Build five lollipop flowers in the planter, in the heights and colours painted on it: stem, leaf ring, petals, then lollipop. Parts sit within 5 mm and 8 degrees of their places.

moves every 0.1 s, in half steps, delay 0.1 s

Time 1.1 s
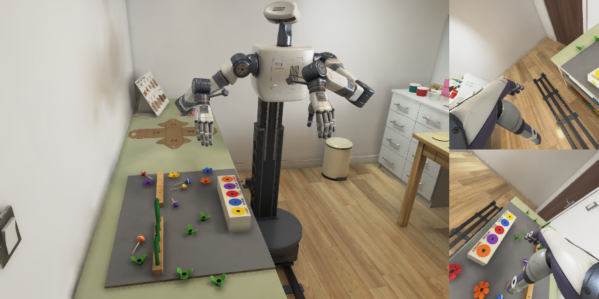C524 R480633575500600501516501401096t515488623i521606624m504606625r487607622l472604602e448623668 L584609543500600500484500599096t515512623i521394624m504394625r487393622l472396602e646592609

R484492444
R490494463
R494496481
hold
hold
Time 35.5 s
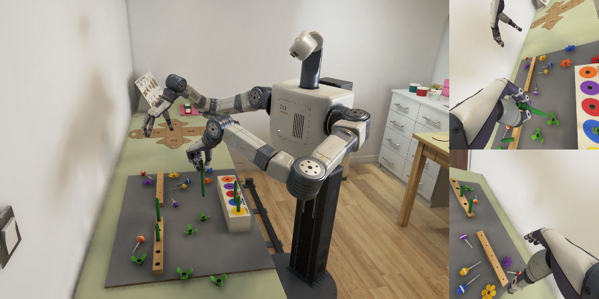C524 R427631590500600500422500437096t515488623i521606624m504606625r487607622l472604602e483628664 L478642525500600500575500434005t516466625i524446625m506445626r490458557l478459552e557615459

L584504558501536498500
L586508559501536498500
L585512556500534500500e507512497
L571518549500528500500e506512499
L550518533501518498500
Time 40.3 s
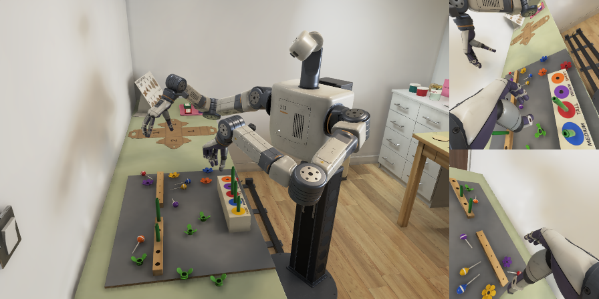C524 R427632591500600500422500437096t515488623i521606624m504606625r487607622l472604602e483628664 L490645536497600500556501417031t516476624i524430625m507430625r490460566l478461559e559620459

L403502457500468500500l501500500e472480519
L403506457500468500500
L402510459500468500500
L403516457500470500500
L404520458500470500500
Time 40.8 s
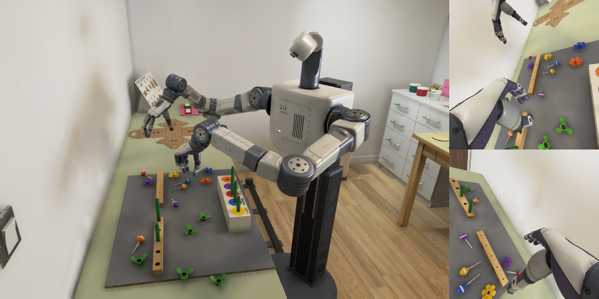C524 R427631590500600500422500437096t515488623i521606624m504606625r487607622l472604602e483628664 L464647525499600500577501436031t516476624i524430625m507430625r490460566l479461559e551617465

L404526458500470500500
L408534461500470500500e461488548
L417544465500474500500e466478544
L431550470499476502500e466470540
L454548479499482502500e479480529
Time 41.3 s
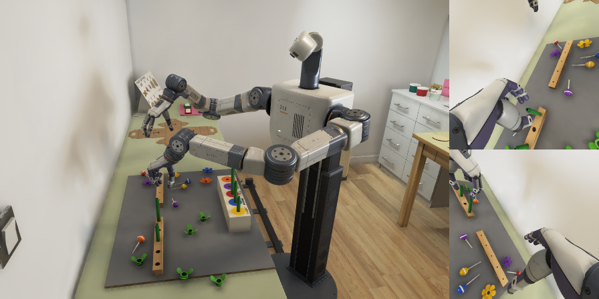C524 R427632591500600500422500437096t515488623i521606624m504606625r487607622l472604602e483628664 L442655515501600501590500457031t516476624i524430625m507430625r490460566l479461559e541614476

L475540490499488502500e490492517
L491530496499494502500e494500508
L497522498499496502500
L498514499
L500510500
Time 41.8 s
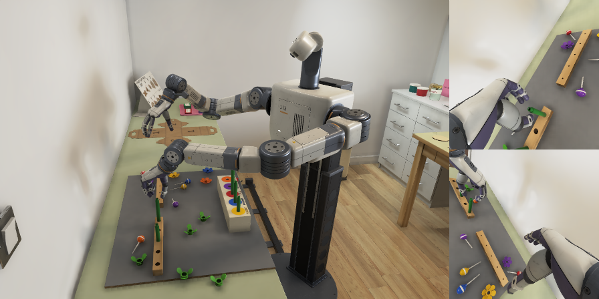C524 R427632590500600500422500437096t515488623i521606624m504606625r487607622l472604602e483628664 L437664512500600500594500465031t516476624i524430625m507430625r490460566l479461559e538611481

hold
hold
hold
L500516500t499495500i500504500m500505500
L500530500
L500542503t500495500i500504500m500505500
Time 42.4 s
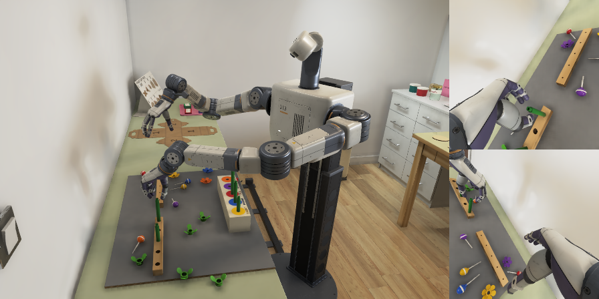C524 R427631591500600500422500437096t515488623i521606624m504606625r487607622l472604602e483628664 L437665512500600500594500465029t515475624i524431625m507431625r490460566l479461559e538612481

L500542503t500495500i500504500m500505500
L500536500t500496500i500504500m500505500
L500526500t500496500i500504500m500505500
L500514500t500496500i500504500m500505500
L500508500t500496500i500504500m500505500
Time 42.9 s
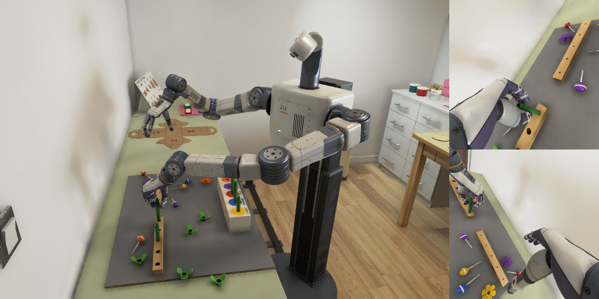C524 R427631590500600500422500437096t515488623i521606624m504606625r487607622l472604602e483628664 L437675513500600500594500465014t515468624i524438625m507439625r490460566l479461559e538618483

Lt500496500i500504500m500506500
L500502500t500501500i500504501m500501500
Li500504500
Li500506500
Lt500497499i500503499m499502499
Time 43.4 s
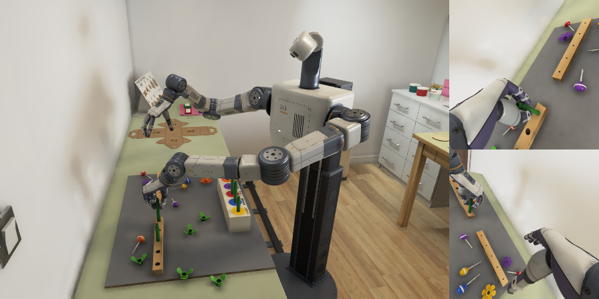C524 R427631591500600500422500437096t515488623i521606624m504606625r487607622l472604602e483628664 L437675513500600500594500465009t515467625i524443626m507443626r490460566l479461559e538618484

Lt500492498i499502499m499504498r500500498l500500499
Lt500493499r500500497l500500497
L500496500m500503499
L500490500t501494499i500503499r500500497l500500498
L500478500r500500497l500499498
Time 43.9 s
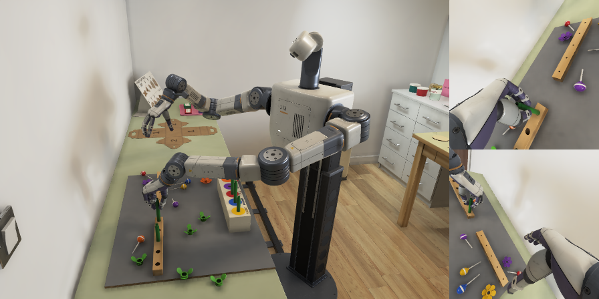C524 R427632591500600500422500437096t515488623i521606624m504606625r487607622l472604602e483628664 L437676513500600500594500465006t515465625i523445625m506444625r490460564l479461557e538618484

L500464500m500504499
L502452501500502500500t500495498i499503499r500499498l500499498
L503446502500504500500e499466487
L511446508501508498500
L526448519501512498500
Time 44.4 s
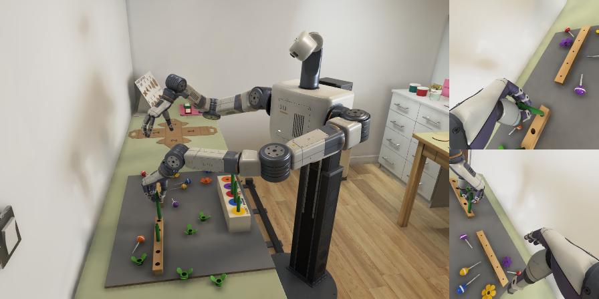C524 R427631591500600500422500437096t515488623i521606624m504606625r487607622l472604602e483628664 L437666513500600500593500464006t515465624i524445625m506444626r490459560l478459554e538613481

L547452531500518500500
L564456544500522500500
L576464552500524500500
L582470557500526500500t501493498m500504498r500499498l501500499e525490462
L584478558501528498500t501492498i499503499e525488466
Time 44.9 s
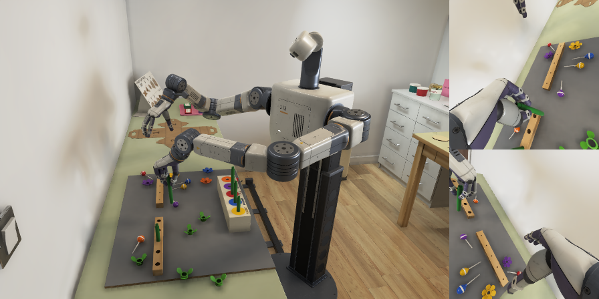C524 R427631590500600500422500437096t515488623i521606624m504606625r487607622l472604602e483628664 L450654522500600500586500449006t515466624i524446625m506444626r490459560l478459554e543609472

L584484558501528498500l500499498
L584488558501528498500r500499498
L584490558501528498500
L586494559501530498500
L586496559501530498500e510502490
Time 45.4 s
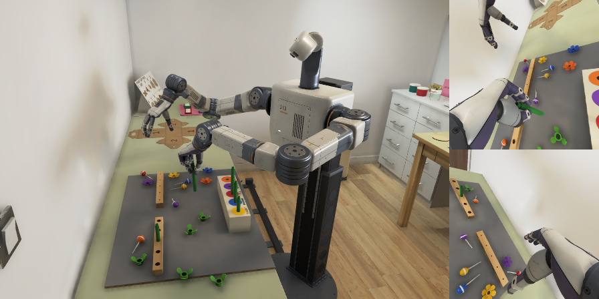C524 R427631590500600500422500437096t515488623i521606624m504606625r487607622l472604602e483628664 L471650537500600500571500430005t515465624i523445625m506444626r490457557l478458552e549607465

L583500560501528498500e504496495
L583502560500526500500
L584508558500526500500t500494498
L582512557500524500500t500495499i500503499r500500501
L571518549501520498500t500494499l501501501
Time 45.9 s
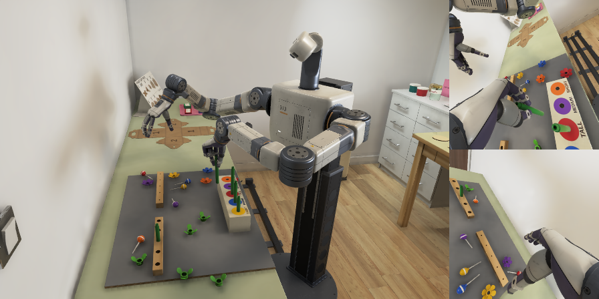C524 R427632591500600500422500437096t515488623i521606624m504606625r487607622l472604602e482628664 L493650552499600500551500414005t515465624i523445625m506444626r490457557l478458552e550608463

L547518534501514498500t500495499
L524518518501508498500t500494498i499502499
L510514507r500501501l500500501
L505512504500502500500
L502510501
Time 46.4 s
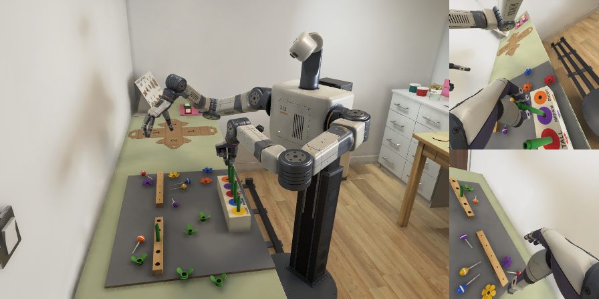C524 R427631591500600500422500437096t515488623i521606624m504606625r487607622l472604602e482628664 L504654560500600500542500409005t515466625i524446625m506444626r490458558l479459553e550611464

L500508500
L498508499
hold
hold
L500500500
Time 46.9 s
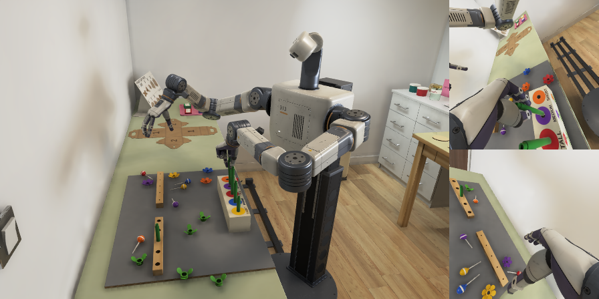C524 R427632591500600500422500437096t515488623i521606624m504606625r487607622l472604602e482628664 L504656560500600500541500409006t515466624i523446625m506444626r490458559l479459553e550613464

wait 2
L501502498499500502500
L505504496498500506500
L505506496500500507500
L502508497499500504500
L501510498
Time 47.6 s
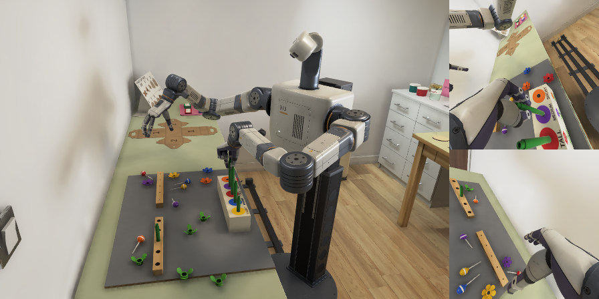C524 R427631591500600500422500437096t515488623i521606624m504606625r487607622l472604602e482628664 L505657559496600500541501409006t515466624i523446625m506444626r490458559l479459553e551613463

L500512500
L499512502
L500512500
L500512500
L500512500
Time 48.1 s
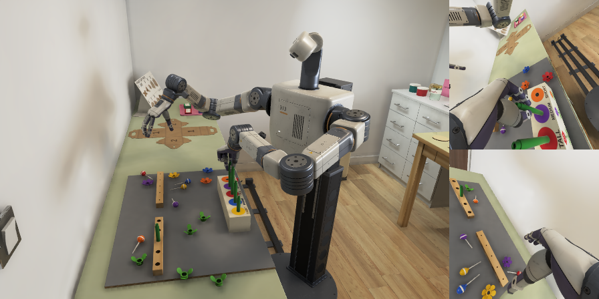C524 R427632591500600500422500437096t515488623i521606624m504606625r487607622l472604602e482628664 L505660559496600499541501409006t515466624i523446625m506444626r490458559l479459553e551615463

L500512500
L500512500
L500512500
L500512500
L500512500
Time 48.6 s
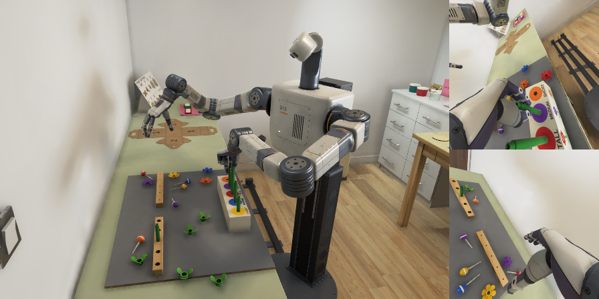C524 R427631591500600500422500437096t515488623i521606624m504606625r487607622l472604602e482628664 L505663559496600499541501409006t515466624i523446625m506444626r490458559l479459553e552617464

L500512500
L500508500
hold
hold
Lt500495499i500502500
L500498500t500498500i500501500m500502499
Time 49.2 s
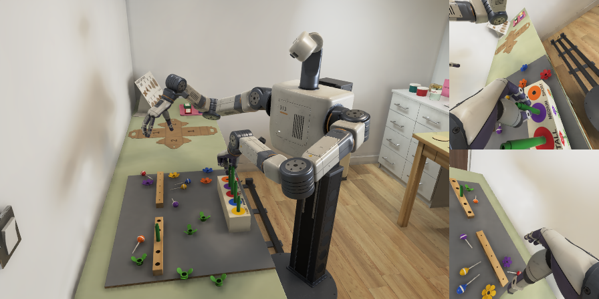C524 R427631591500600500422500437096t515488623i521606624m504606625r487607622l472604602e482628664 L505665559496600499541501409006t515466624i523446625m506444626r490458559l479459553e552618464

L500494500t500501500i500499500m500499500
L500488500t500502500i500497500m500497500
L500480500t500504500i500495500m500495500e497478498
L500472500t500512500i500486500m500486500r500500502l500500502e497476498
L500468500t500508500m500488500r500502503l500501504
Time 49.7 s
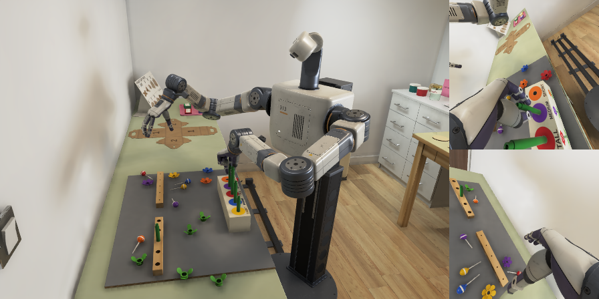C524 R427631590500600500422500437096t515488623i521606624m504606625r487607622l472604602e482628664 L505663559496600499541501409011t515468625i524443625m507441626r490458559l479459553e552616464

L497468500m500492500r500502504
L488474499500496500500r500502503l501502503
L476482495500492500500r500500502l501501503
L447486484500486500500m500501500r500500502l500500502
L421488470500478500500
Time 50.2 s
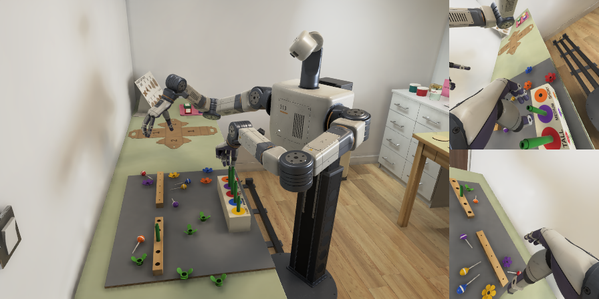C524 R427632591500600500422500437096t515488623i521606624m504606625r487607622l472604602e483628664 L504656559496600499543501410031t515476625i524430625m507430626r491461563l479461558e551612464

L405494454501472498500r500500502
L404498441501470498500r500499501
L408504429500466500500e498490499
L416506422500466500500
L425508416500466500500
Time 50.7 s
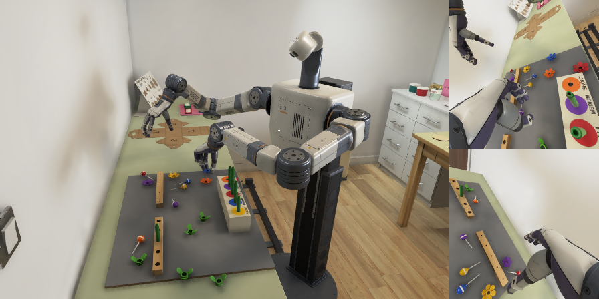C524 R427632591500600500422500437096t515488623i521606624m504606625r487607622l472604602e483628664 L480655546497600499564501423031t515476625i524430625m507431626r491460566l478461559e549610465

L429510410500464500500
L435514406500464500500
L439514404500464500500
L442516402500464500500e507498493
L446518400500464500500e506498495
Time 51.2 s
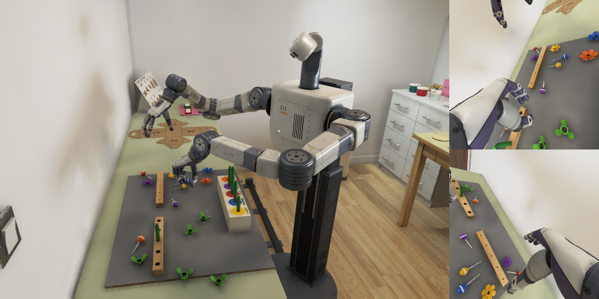C524 R427631590500600500422500437096t515488623i521606624m504606625r487607622l472604602e483628664 L462658523499600499585500447031t515476625i524430625m507431626r491460566l478461559e551611464

L448520398500464500500e500500500
L450522402500466500500
L448526401500468500500
L450530405502470501500
L456532421500476503500
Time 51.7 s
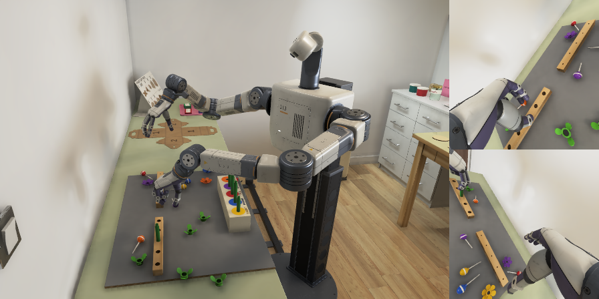C524 R427631590500600500422500437096t515488623i521606624m504606625r487607622l472604602e483628664 L449663497500600499597500475031t515476625i524430625m507431626r491460566l478461559e550612464

L467530447499482502500
L481524472499490502500
L491516489500494500500
L498512496
L500510500
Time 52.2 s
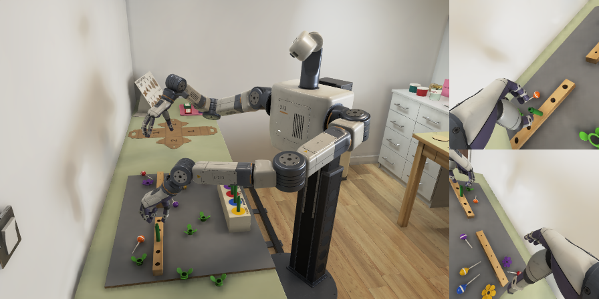C524 R427632591500600500422500437096t515488623i521606624m504606625r487607622l472604602e483628664 L442670484500600500599500490031t515476625i524430625m507431626r491460566l478461559e547615469

L500510500
L499508502
hold
hold
hold
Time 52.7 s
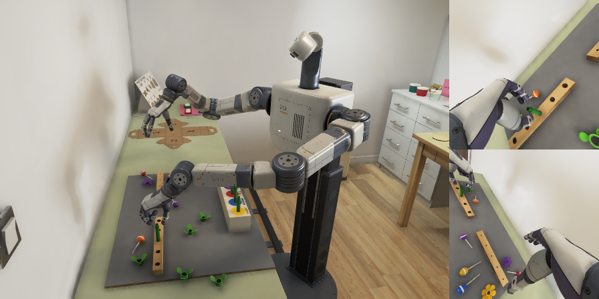C524 R427632591500600500422500437096t515488623i521606624m504606625r487607622l472604602e483628664 L441672484500600500600500490031t515476625i524430625m507431626r491460566l478461559e547616470

L500514500499500502500t500494500i500505500m500506500
L500530500
L500542500t500494500i500505500m500506500e497512508
L500540500t500495500i500505500m500506500e494510508
L500534500t500495500i500505500m500506500e497512508
L500526500t500495500i500505500m500506500e500516507
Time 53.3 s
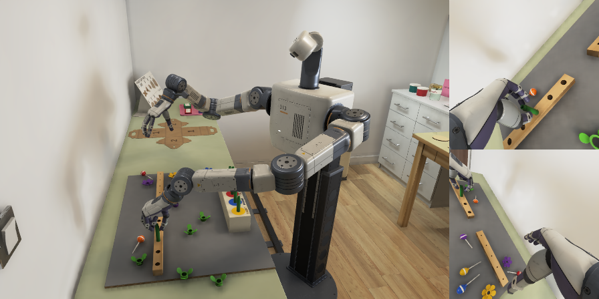C524 R427631590500600500422500437096t515488623i521606624m504606625r487607622l472604602e483628664 L441679484499600500600501490017t515469625i524436625m507438626r491460566l478461559e546619471

L500516500t500495500i500505500m500506500
L500508500t500494500i500505500m500506500
Lt500499499i500506499m500501499
Lt500496498i500502499m500503498
Lt501491497i499502499m499504498r499500499l501500499
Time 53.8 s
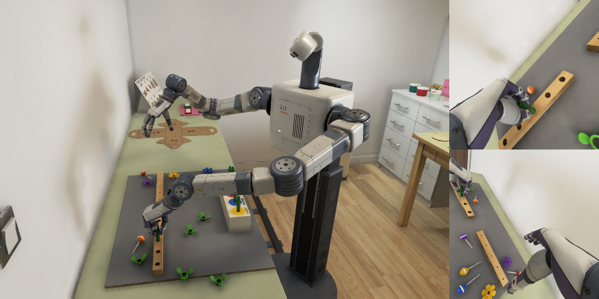C524 R427631591500600500422500437096t515488623i521606624m504606625r487607622l472604602e483628664 L441683484499600499600501490006t515465625i524443626m507445626r491460566l478461559e546621472

Lr499500497l501500497
Lt501492498
L500498500r500500497
L500490500t500494498r500500497l500500498
L500478500
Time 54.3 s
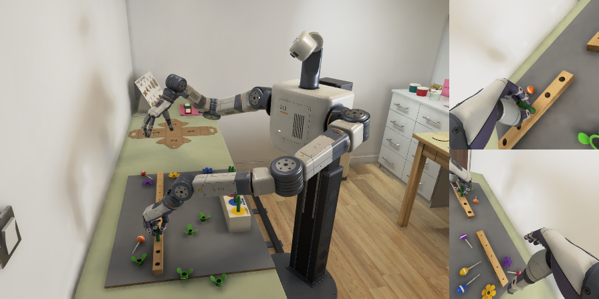C524 R427631591500600500422500437096t515488623i521606624m504606625r487607622l472604602e483628664 L441683484499600499599501490005t515464624i524443626m506445626r490460563l479461557e546621472

L500464500
L500454500r500499499l500499498
L502448501498502499500
L509450514498508499500
L521450530500512500500
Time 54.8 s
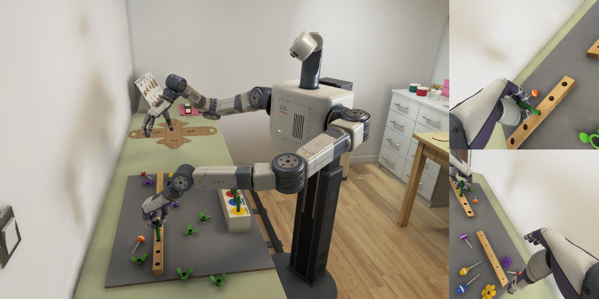C524 R427631591500600500422500437096t515488623i521606624m504606625r487607622l472604602e483628664 L442674484499600499599501490005t515464624i524443626m506445626r490459560l478460554e547617470

L534454549503518500500
L546458566501522498500e524480470
L555466581500526500500i499503499r500499499e523480472
L560474588500528500500t499493498i499504498
L558478586501530498500t499492498m500504498r500499498
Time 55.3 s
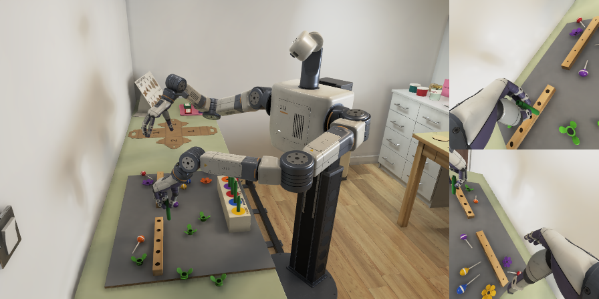C524 R427631590500600500422500437096t515488623i521606624m504606625r487607622l472604602e483628664 L449663496499600499597501476005t515464624i524443626m506445626r490459560l478459554e552612463

L558482586501530498500t500491498m500505498l500499499
L559486589501530498500r500499498
L561490590501530498500t500493498m500504498e501496498
L559490589501532498500i500503499e496494502
L560492588501532498500e494498505
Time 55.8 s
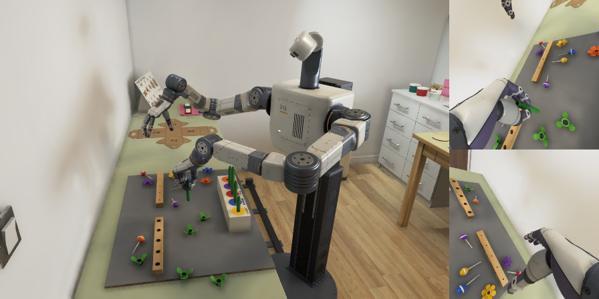C524 R427631590500600500422500437096t515488623i521606624m504606625r487607622l472604602e483628664 L466658521499600500586501449005t515464625i524443625m506445626r490457557l478459553e554611460

L561496590501532498500e490502510
L561496590500530500500t500494498r500501501l501501500
L561498590500530500500l501501501
L560500588501530498500
L561504590501530498500
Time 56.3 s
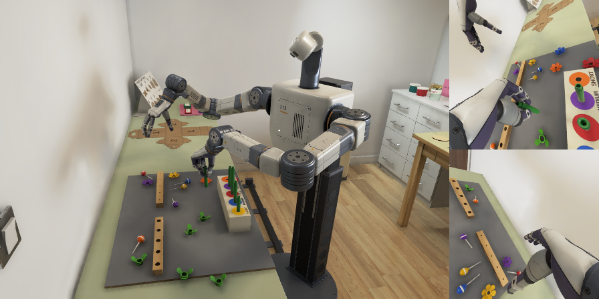C524 R427631591500600500422500437096t515488623i521606624m504606625r487607622l472604602e483628664 L482656544499600499568500427005t515464625i524443625m506445626r490458558l479459553e551611463

L559506589501528498500e475502529
L560508588501526498500
L558512586500526500500
L551516573502522501500
L534518549502514501500
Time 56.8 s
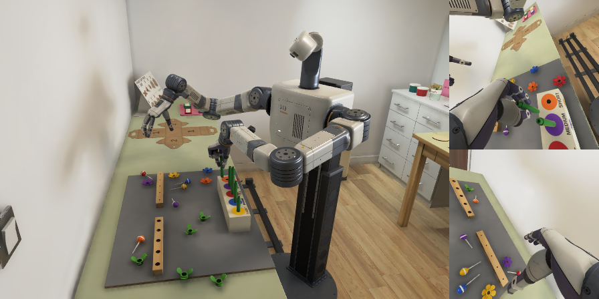C524 R427632590500600500422500437096t515488623i521606624m504606625r487607622l472604602e483628664 L496658565500600500550500413005t515464624i524443625m506445626r490458558l479459553e544613472

L517516524501508498500
L506512509
L500510503
L502510501
L500508500
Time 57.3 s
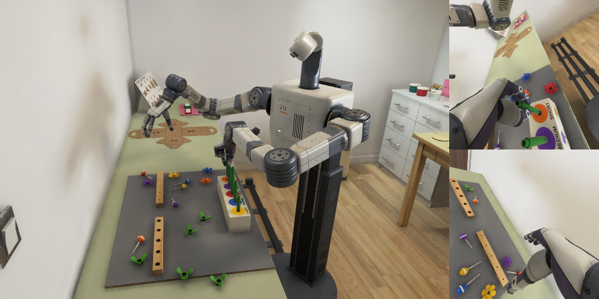C524 R427631590500600500422500437096t515488623i521606624m504606625r487607622l472604602e483628664 L502662574500600501541501409005t515464624i524443625m506445626r490458558l479459553e542616476

L500508500
L500506500
hold
hold
hold
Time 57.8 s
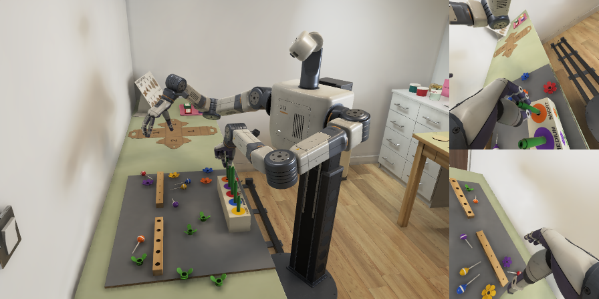C524 R427632591500600500422500437096t515488623i521606624m504606625r487607622l472604602e483628664 L502664575500600501541501409005t515464624i524443625m506445626r490458558l479459553e542617476

L498502499500500503500
L500504497501500506500
L502506497501500506500
L501508498
L498512499
L498512499
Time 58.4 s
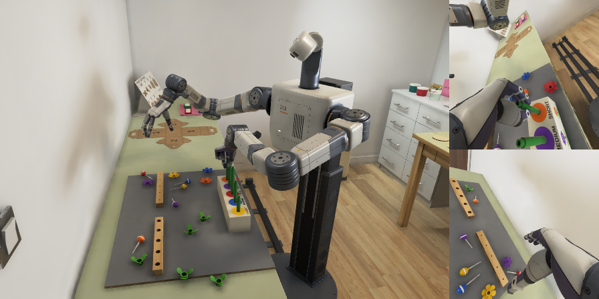C524 R427631590500600500422500437096t515488623i521606624m504606625r487607622l472604602e483628664 L502665574497600501541502409005t515464624i524443625m506445626r490458558l479459553e543618475

L500512500
L500512500
L500512500
L500512500
L500512500
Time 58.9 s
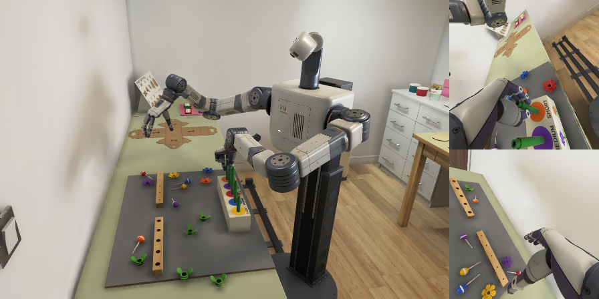C524 R427631590500600500422500437096t515488623i521606624m504606625r487607622l472604602e483628664 L502668574497600501541502409005t515464624i524443625m506445626r490458558l479459553e543620475

L500512500
L500512500
L500512500
L500512500
L500510500
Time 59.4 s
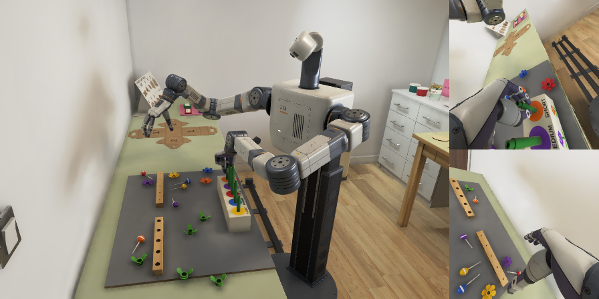C524 R427631591500600500422500437096t515488623i521606624m504606625r487607622l472604602e483628664 L502671574497600501541502409005t515464624i524443625m506445626r490458558l479459553e544621475

L500506500
hold
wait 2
Rm500497500
Ri498500500m500480498r500487501l500497502
Ri496500500m501453483r500460494l502476507
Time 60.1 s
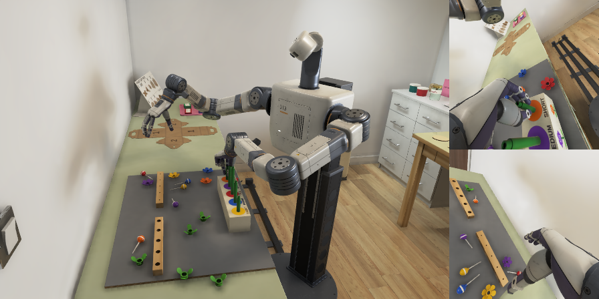C524 R427631591500600500422500437096t515488623i521606624m504604625r487606622l472604602e483628664 L502673574497600501541502409005t515464624i524443625m506445626r490458558l479459553e544622475

Ri495500500m502444459r502439468l506444494
Rm502461454r503449451l507439465
Ri498500500m501485467r502475457l504462454
Rr501495478l501491465
Rl500501488
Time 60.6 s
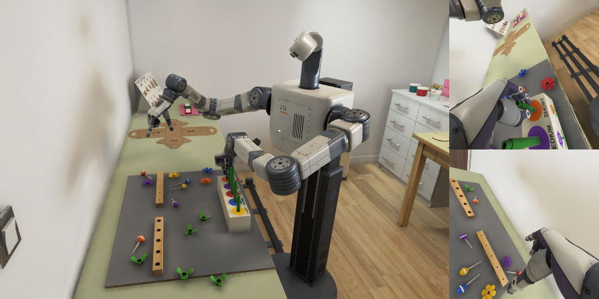C524 R427631591500600500422500437071t515488623i516605624m506544576r490539574l478537569e483628664 L502673574497600501541502409005t515464624i524443625m506445626r490458558l479459553e544622475

Rt500502501i500498501r500501494l501501495 Li499502500m500503499r500500501
R505502494500498500500t500512501i500489501 Lt500497499i500501500m500501499
R511504485498492499500 L500498500t500501500i500499500m500499500r500500499
R522506469498484499500t500513501i500487501 L500494500t500503500i500498500m500498500r500500499
R535508451497476498500i499487500 L500492500t500505500i500495500m500496500
